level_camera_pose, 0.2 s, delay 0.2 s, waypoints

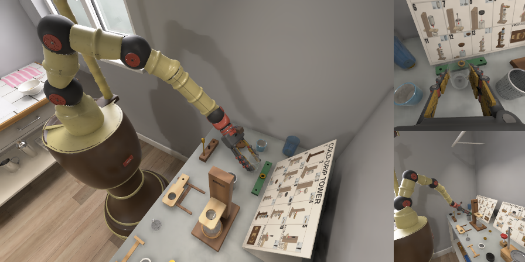R 191 779 502, 57 60 -56, -70 0 -71, 50. Base. Camera 838, -6 74 68, 100 8 0
R548695376557560444430500429050 B500500500

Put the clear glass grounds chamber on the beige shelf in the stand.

R548692376557559443429499429044
